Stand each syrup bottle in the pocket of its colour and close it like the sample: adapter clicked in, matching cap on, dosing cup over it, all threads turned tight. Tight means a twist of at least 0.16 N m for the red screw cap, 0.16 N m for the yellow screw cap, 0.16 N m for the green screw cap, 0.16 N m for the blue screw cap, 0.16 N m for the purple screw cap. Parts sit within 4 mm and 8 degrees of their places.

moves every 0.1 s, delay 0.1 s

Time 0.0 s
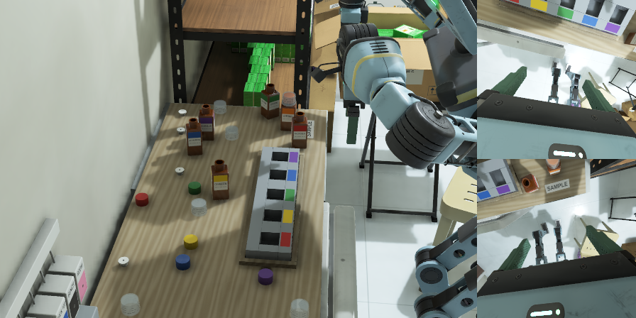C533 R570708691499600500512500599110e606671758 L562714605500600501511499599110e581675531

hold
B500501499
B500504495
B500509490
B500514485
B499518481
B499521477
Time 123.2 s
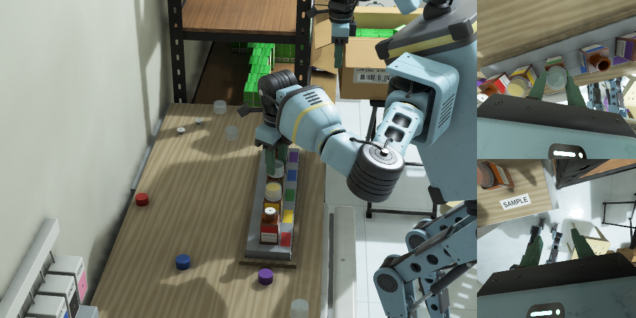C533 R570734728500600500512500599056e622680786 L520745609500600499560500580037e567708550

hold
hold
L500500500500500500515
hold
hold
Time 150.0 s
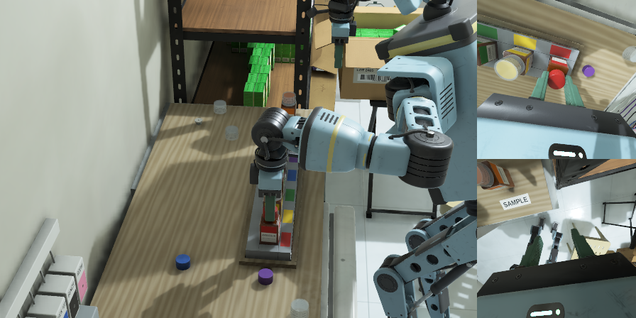C533 R570734728500600500512500599056e622680786 L515746567500600501491501400031e589697545

L500501500499500500515
hold
hold
hold
L500500500500494500500
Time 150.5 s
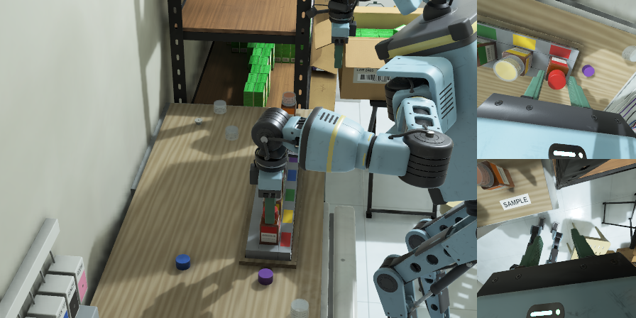C533 R570734728500600500512500599056e622680786 L515747567500600500490500400046e589697546

L500500500500473500500
L499500500500453500500
L499500500500445500500e501496500
L500500500500444501500
L500500500500444501500
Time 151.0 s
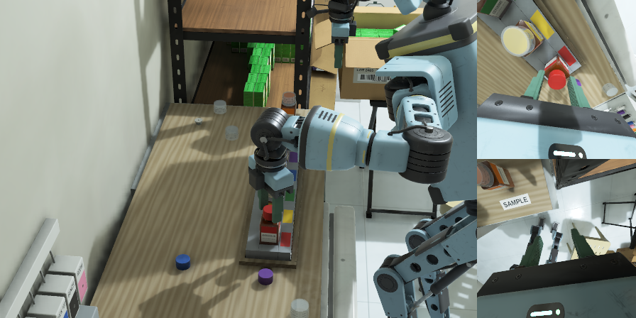C533 R570734728500600500512500599056e622680786 L514747567500600500558500418046e589695546

L500500500500444500500e500494501
L500500500500444500500
L500500500500443500500
L501500500499443500500e501492502
L500499500499449500479
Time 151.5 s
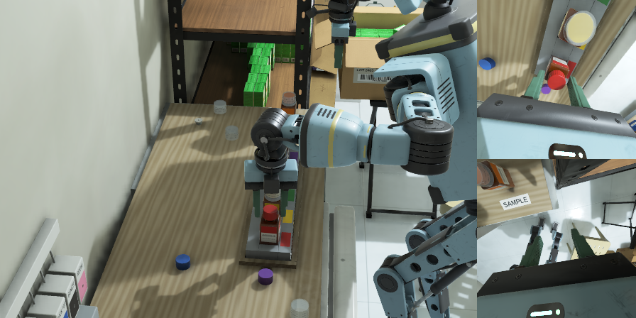C533 R570734728500600500512500599056e622680786 L515747567500600500597500523046e589690547

L500499500500470500500
hold
hold
L500501500500506500500
L500501500500526500493
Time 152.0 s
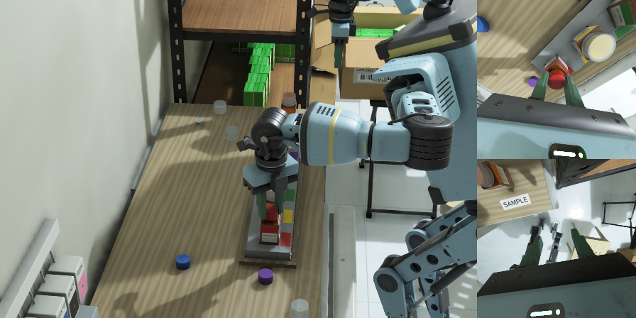C533 R570734728500600500512500599056e622680786 L515746567500600500589500547031e589688547

L500501500500546500500e499509498
L500501500501555500504
L500501500501556500500
L500501500500556500500e500510498
L500501500500557499500
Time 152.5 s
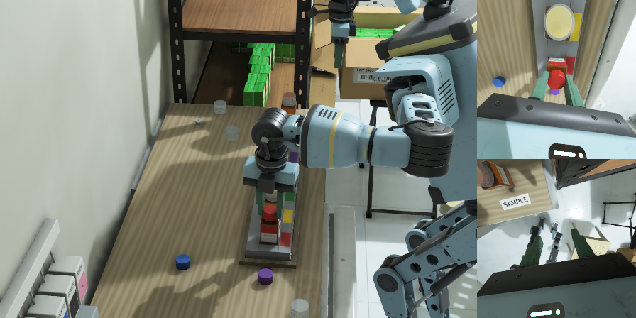C533 R570734728500600500512500599056e622680786 L515747567500600500592500460031e589692546

L500501500500556499500
L500501500501556499500
L500501500501556499500e499508499
L500501500500551499500
L500501501500531500500
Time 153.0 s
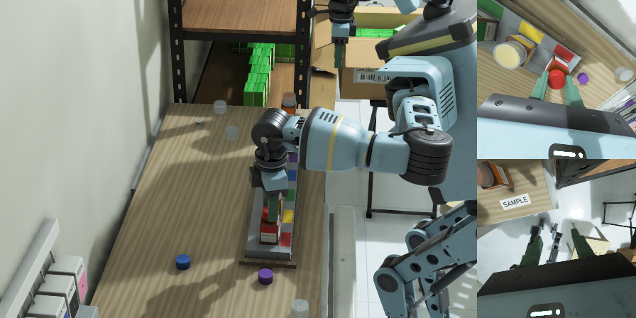C533 R570734728500600500512500599056e622680786 L515747567500600500510500401031e589696546

L500501501500511500500
hold
hold
L500500500500501500515
hold
hold
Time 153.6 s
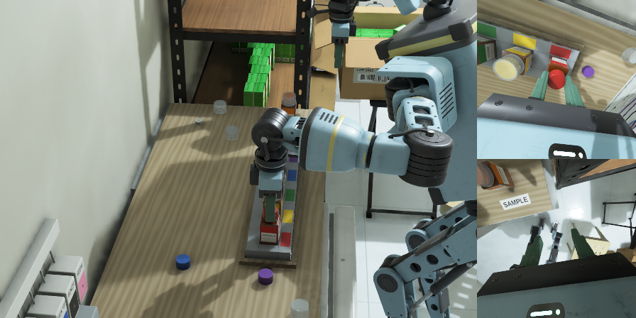C533 R570734728500600500512500599056e622680786 L515747567500600500492500400035e589696546

hold
L500498500
L500487500500499500500
L501478496500497500500
L505480480500491500500
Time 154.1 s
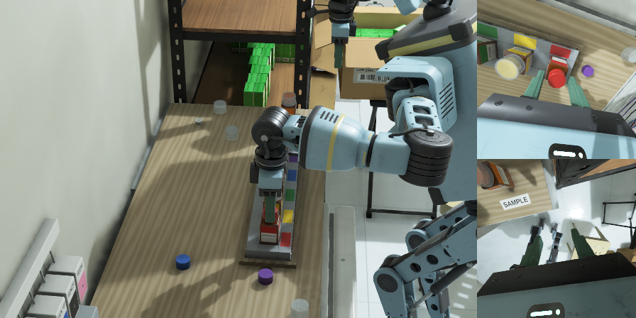C533 R570734728500600500512500599056e622680786 L515744567500600500492500400046e589696546

L510487464500485500506e514499499
L514498451500480500500e519500499
L516509444500478500506e520501499
L517517442500478500500e516504499
L517522443499478500500
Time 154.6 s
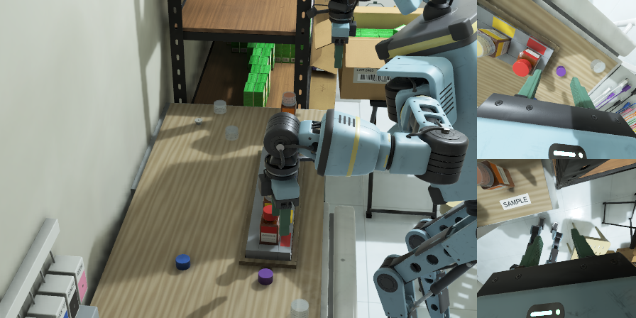C533 R570734728500600500512500599056e622680786 L520740546500600501522501402058e597695545

L516526446499477500500
L514528451499479500500
L510526464499484500500
L506520478500489500503
L503511490500494500500
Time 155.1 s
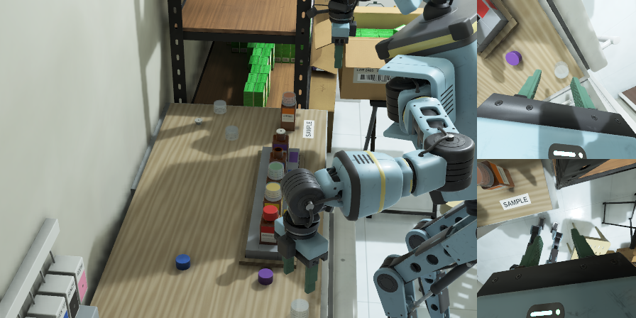C533 R570734728500600500512500599056e622680786 L527754519500600500558500418058e600699545

hold
hold
hold
hold
hold
L499511500
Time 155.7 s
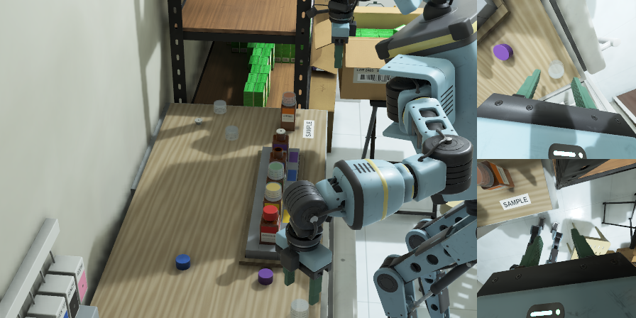C533 R570734728500600500512500599056e622680786 L528757516500600500562500422061e600700544

L498522500500500500494
L498526500
L499524500500500500493
L500516500
L500507500
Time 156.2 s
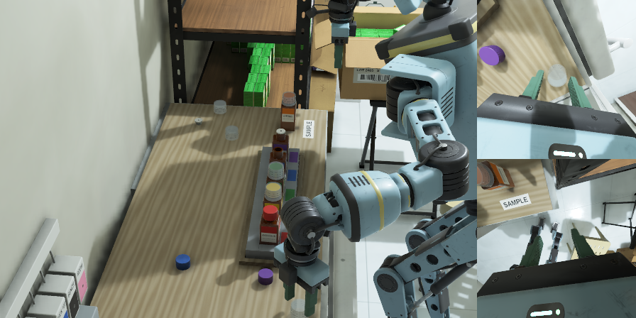C533 R570734728500600500512500599056e622680786 L527768516500600500562500422049e599704544

L500502500
hold
L500500500500500500486
hold
hold
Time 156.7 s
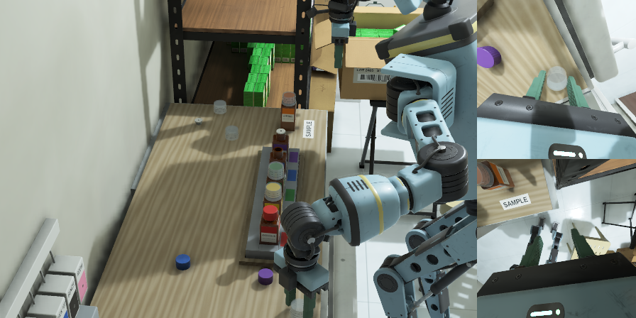C533 R570734728500600500512500599056e622680786 L527769516500600500562500422039e599704544

hold
L500500500500500500496
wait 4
L501500500
hold
hold
hold
L499487501
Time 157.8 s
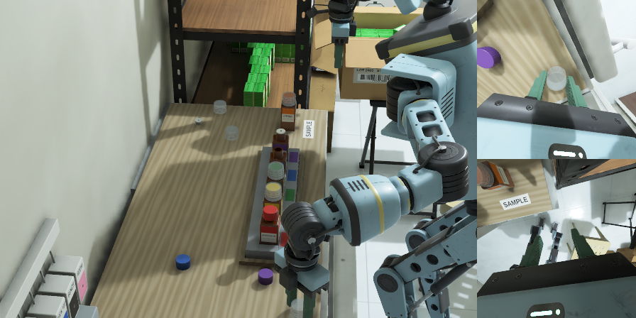C533 R570734728500600500512500599056e622680786 L527769516500600500562500422038e599704544

L499472505
L497461518e504488501
L493455531
L490457543
L489464550500500500500
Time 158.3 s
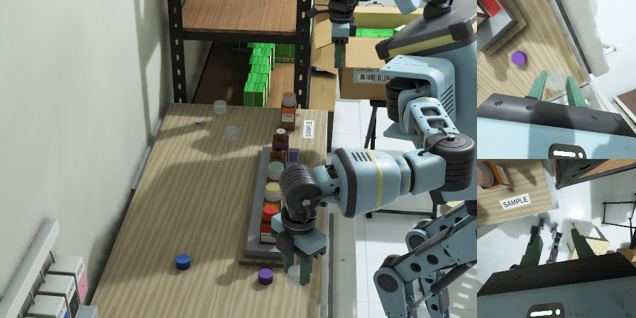C533 R570734728500600500512500599056e622680786 L525751526500600500562500421038e601698545

L488471555
L487475557
L487479558
L487484558e479497501
L490489547e481502500
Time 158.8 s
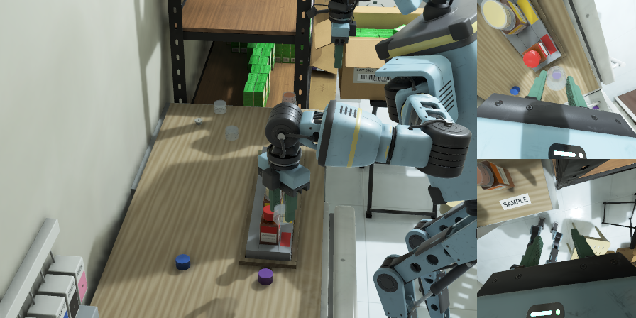C533 R570734728500600500512500599056e622680786 L520736557500600499562500421038e597692546

L493494533e484500501
L496498517
hold
hold
hold
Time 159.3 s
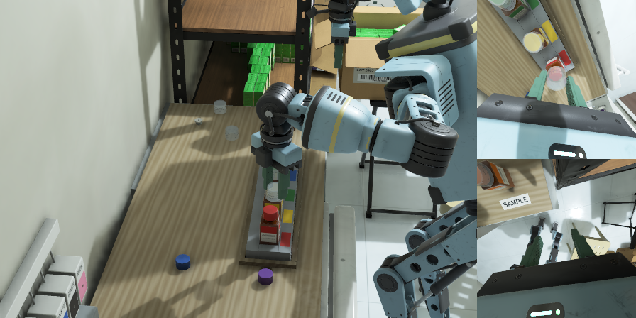C533 R570734728500600500512500599056e622680786 L517733570500600500562500421038e590691546

hold
L495506495
L491513491
L493514493
L497512497
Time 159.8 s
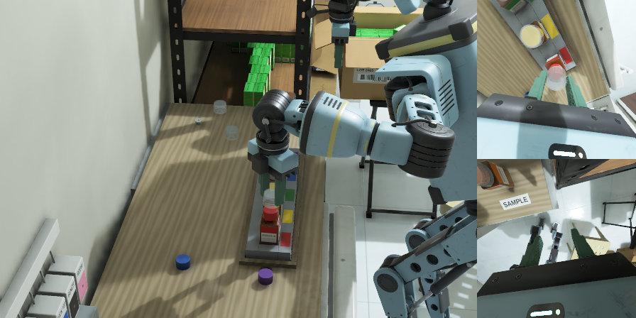C533 R570734728500600500512500599056e622680786 L515737567500600500562500421038e589692546

L499511500
L500511500
L500509500
L500508500
L500508500
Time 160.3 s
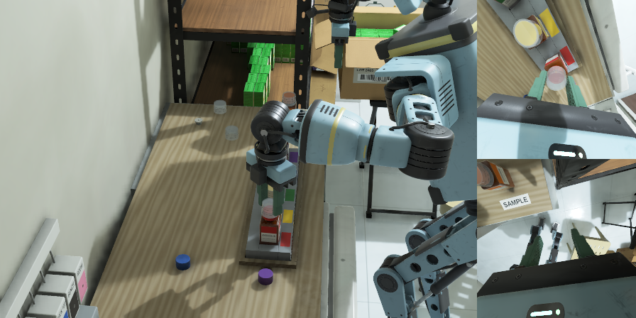C533 R570734728500600500512500599056e622680786 L514743567500600500562500421038e589693546

L500508500
L500507500
L500505500
hold
hold
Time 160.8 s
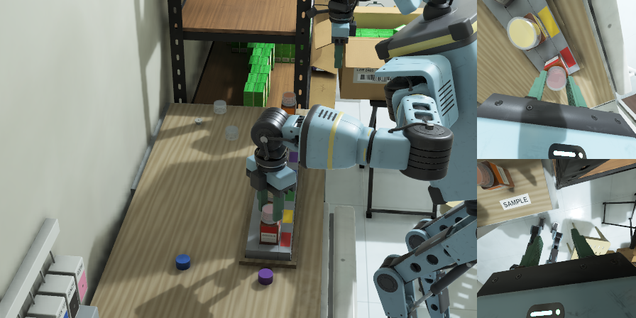C533 R570734728500600500512500599056e622680786 L514746567500600500562500421038e589693546

hold
L500500500500500500514
hold
hold
hold
L500494500
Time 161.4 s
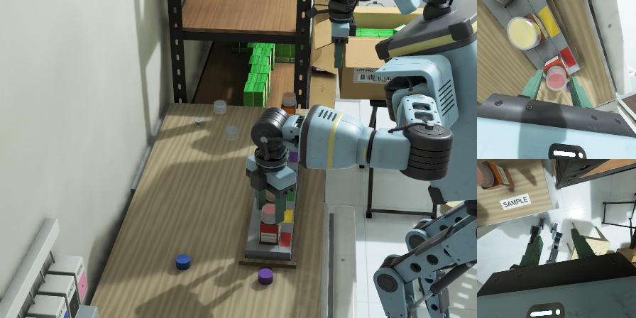C533 R570734728500600500512500599056e622680786 L514746567500600500562500421052e589693546

L500484500
L497479508
L492481523e483501502
L486488539e473504503
L481494551e462506506
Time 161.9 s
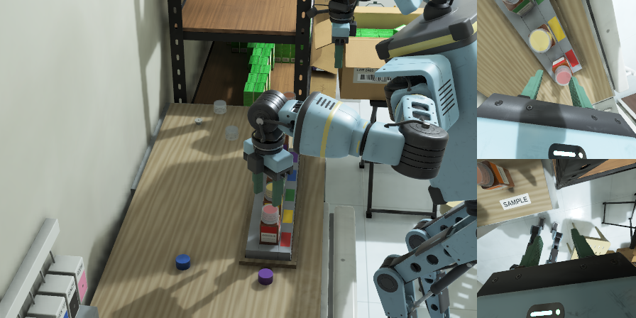C533 R570734728500600500512500599056e622680786 L511738577500600500562500421052e582693547

L479499557
L479502559
L480504558500500500497
L479505558500500501497
L479506558
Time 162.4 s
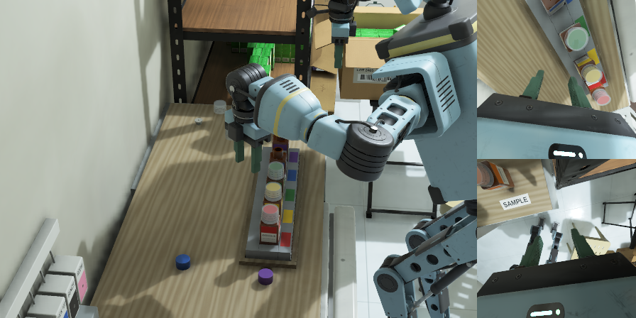C533 R570734728500600500512500599056e622680786 L501738609500600500562500421049e555700557

L479507558
L479507558
L480508558
L480509558500500501497e461520548
L479509558e466512550
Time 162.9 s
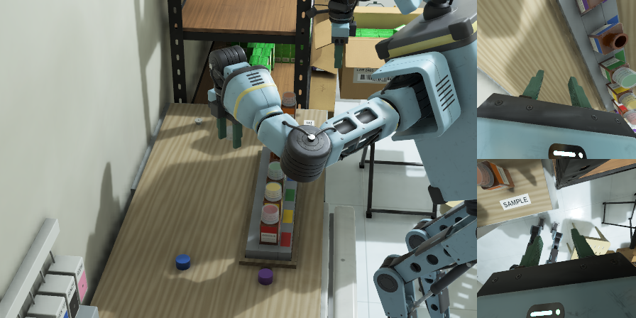C533 R570734728500600500512500599056e622680786 L491742638500600500562500422046e534713575

L480509558e472503548
L480510558e476498549
L479511557e479499552
L479512557
L479513557
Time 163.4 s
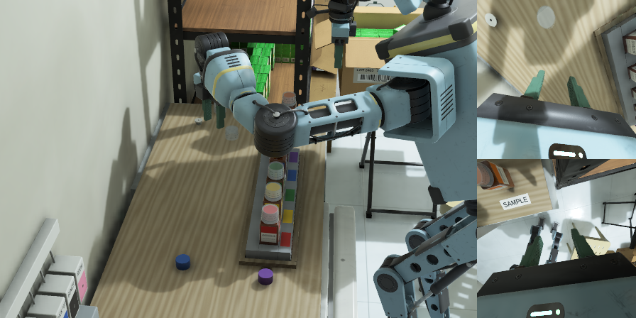C533 R570734728500600500512500599056e622680786 L480748674500600499562499422046e517716611

L479514557
L480516555
L480518553501501501500
L482517546
L486516534
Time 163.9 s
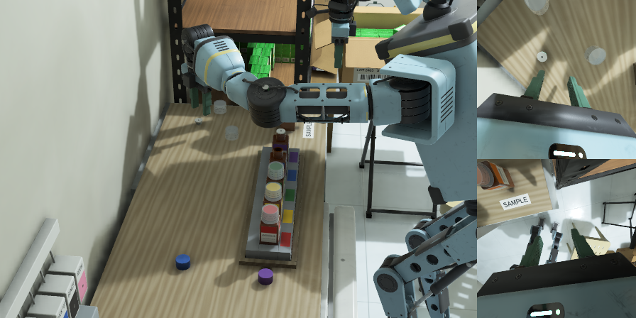C533 R570734728500600500512500599056e622680786 L471756702501600500562499421046e516716638

L491512521
L495506508
hold
hold
hold
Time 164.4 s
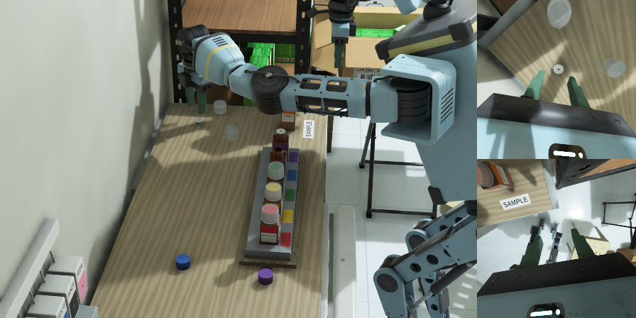C533 R570734728500600500512500599056e622680786 L468760709500600500562500421046e519715652

L502508500
L504516499
L503519499
L502517500500500500492
L501513500
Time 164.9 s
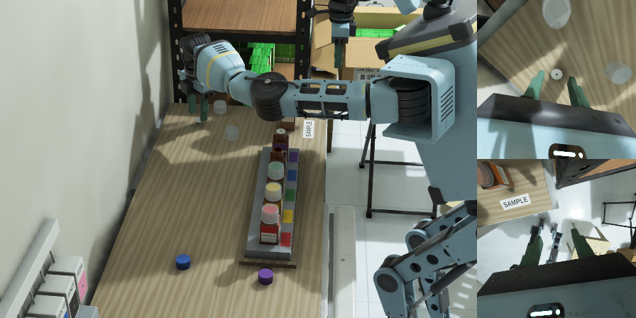C533 R570734728500600500512500599056e622680786 L469766709500600500562500421046e519719650

L500507500
hold
hold
L500500500500500500475
hold
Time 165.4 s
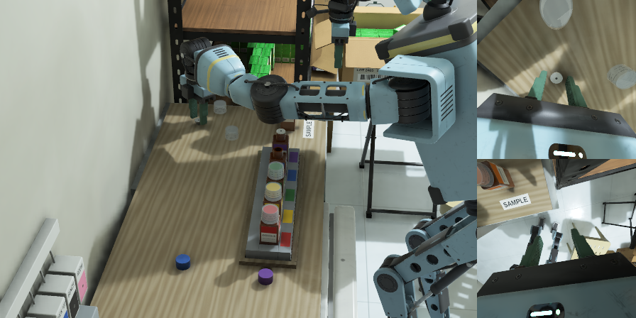C533 R570734728500600500512500599056e622680786 L470769709500600500562500421024e519721650

hold
hold
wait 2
L501489498
L504476495e496488490
L512468485
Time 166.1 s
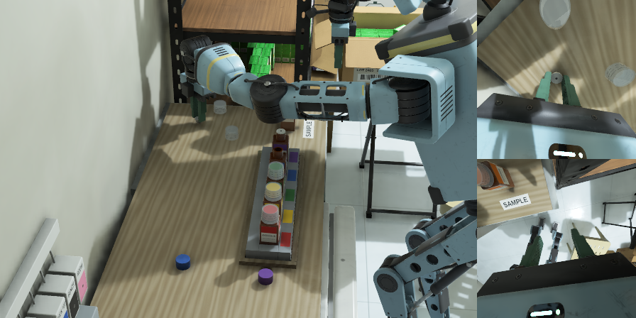C533 R570734728500600500512500599056e622680786 L470766709500600500562500421022e519720650

L520467473
L527469463
L531473458e498491443
L533477455e502483440
L535480453e506483443
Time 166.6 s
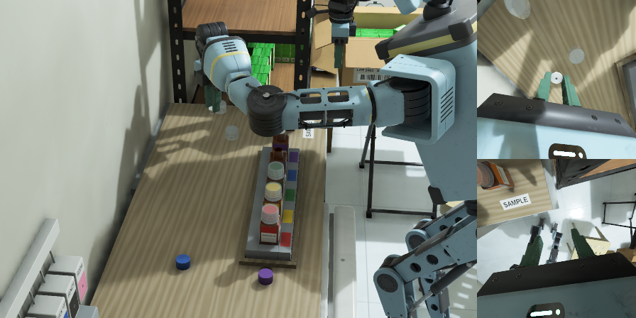C533 R570734728500600500512500599056e622680786 L482749691498600500562501421022e516715626

L536483452500500498500e511491445
L537485452e514495450
L536487452e518495450
L536488452
L536488452
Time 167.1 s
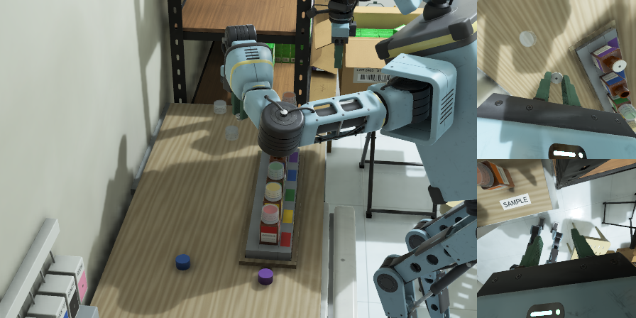C533 R570734728500600500512500599056e622680786 L501740664499600500562501421022e522710596

L536489452
L536491452
L535493453
L529495462
L521496472
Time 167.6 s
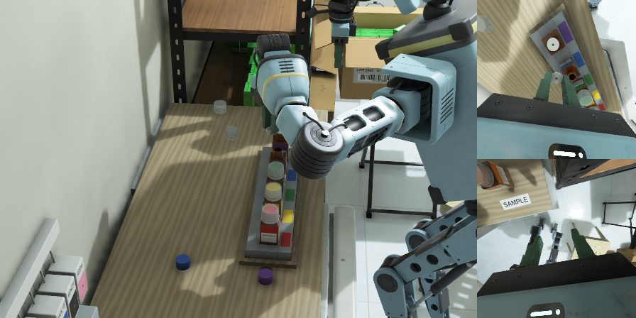C533 R570734728500600500512500599056e622680786 L520735638499600500562501421022e539707570

L511498485
L503500495500500499500
hold
L500500500
L500500500
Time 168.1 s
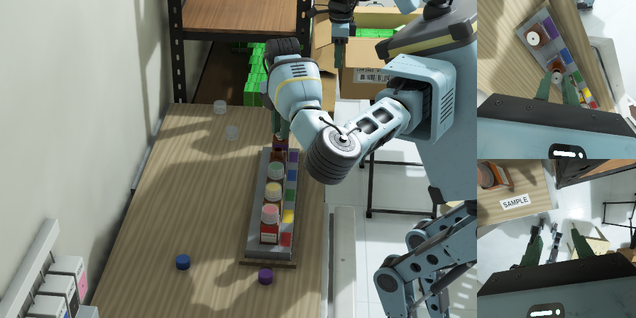C533 R570734728500600500512500599056e622680786 L524735632500600500561500421022e547706562

L498506498
L497513495
L497515495
L498512498
L500509500
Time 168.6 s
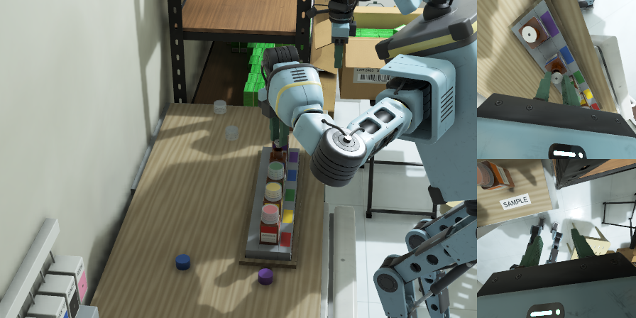C533 R570734728500600500512500599056e622680786 L523740630500600500562500421022e549705560

L500506500
L500506500
L500508500
L500510500
L500512500
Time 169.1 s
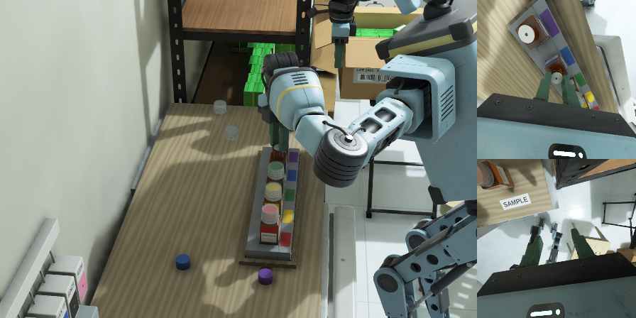C533 R571734728500600500512500599056e622680786 L523743630499600500562501421022e550705560

L500514500
L500514500
L500514500
hold
L500509500
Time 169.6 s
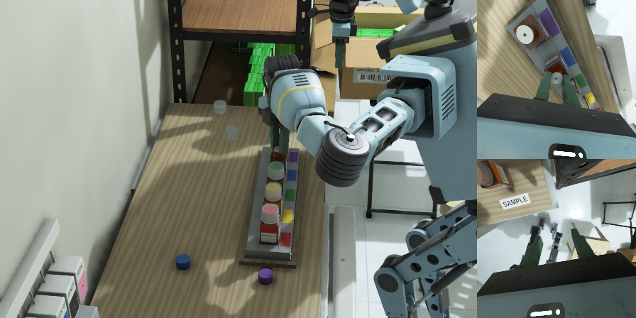C533 R571734728500600500512500599056e622680786 L523745631499600500562501421022e550705560

L500503500
L500502500
hold
hold
hold
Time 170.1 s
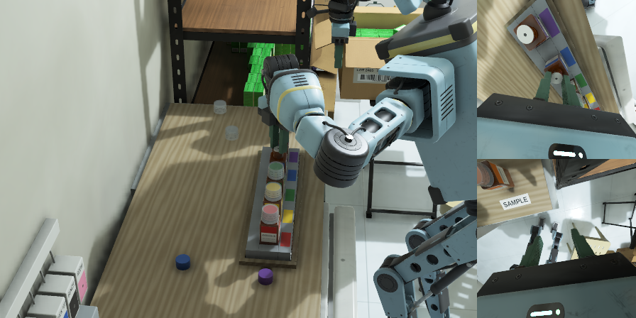C533 R571734728500600500512500599056e622680786 L523744631499600500562501421022e550705560

L500500500500500500500
hold
hold
hold
L500500500500500500516
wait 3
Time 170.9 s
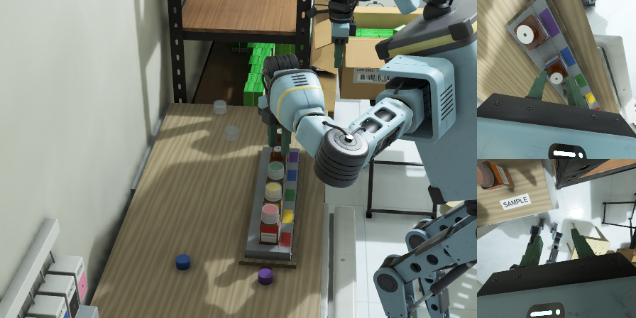C533 R570734728500600500512500599056e622680786 L523744631499600500562501421038e550705560

hold
L498493498500498499500
L496482494500496499500
L486479481500493500500
L473483463500489500505
L465493450500486500500
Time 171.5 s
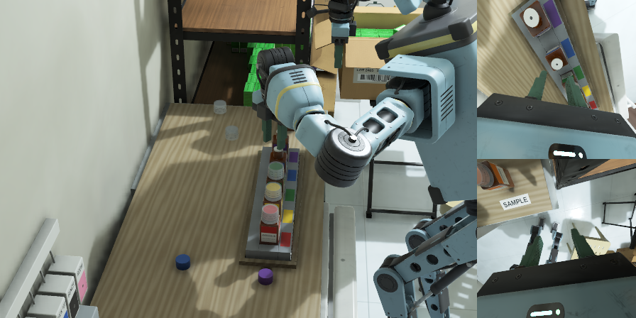C533 R570734729500600500512500599056e622680786 L518737624500600500568500427038e551705559

L463503446499485500509
L462509446499485500500e514500492
L461513446499485501504e509501495
L461516446499485501500e502500499
L462518446499485501503e496500502
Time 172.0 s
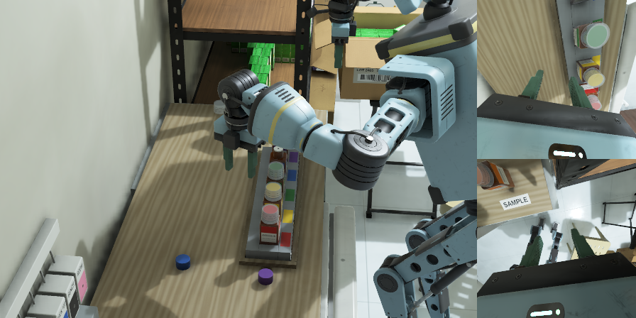C533 R570734728500600500512500599056e622680786 L494741593501600501587500452051e559703554

L463520447499485501500e492503504
L463522447499485501500
L464522450499486501500
L466522453499487500500
L469521458499488501500
